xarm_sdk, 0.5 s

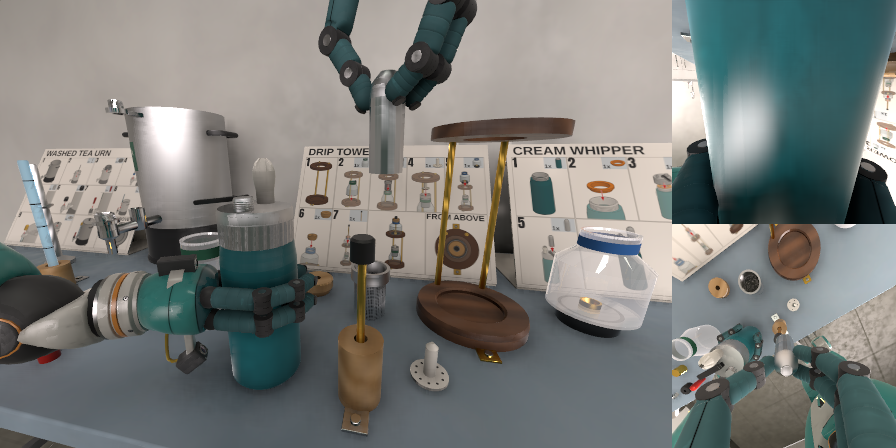R 408 -21 288, 0 -2 -100, -59 -81 1, 16, tips 0 -17 145, 12 18 146, -12 16 146. L 458 60 100, 35 -94 -1, 94 35 1, 33, tips 0 27 144, 12 -24 145, -12 -24 145. Base. Head 3 14. Camera 196 5 235, 97 5 -25, 5 -100 0
right.set_servo_cartesian([408.3, -21.0, 287.5, 179.2, -0.6, -36.3])
right.set_gripper_position(111)
right.move_thumb(0.0, -16.9, 144.6)
right.move_index(11.5, 17.5, 146.1)
right.move_middle(-11.5, 15.8, 145.7)
left.set_servo_cartesian([458.0, 60.2, 100.1, 152.8, 89.3, 83.4])
left.set_gripper_position(224)
left.move_thumb(0.0, 26.6, 143.8)
left.move_index(11.5, -23.6, 144.8)
left.move_middle(-11.5, -23.7, 145.3)
base.move(0.0, 0.0, 0.0)
head.move(2.9, 14.4)

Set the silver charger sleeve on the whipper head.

right.set_servo_cartesian([421.0, 83.7, 291.3, 179.7, -0.3, -26.7])
right.set_gripper_position(10)
right.move_thumb(0.0, 1.1, 137.2)
right.move_index(11.5, 0.5, 139.2)
right.move_middle(-11.5, 2.6, 140.9)
left.set_servo_cartesian([458.0, 60.3, 100.0, 159.6, 89.3, 90.2])
left.set_gripper_position(123)
left.move_thumb(0.0, 1.7, 133.9)
left.move_index(11.5, -15.4, 143.6)
left.move_middle(-11.5, -12.5, 143.2)
base.move(0.1, 0.0, 0.0)
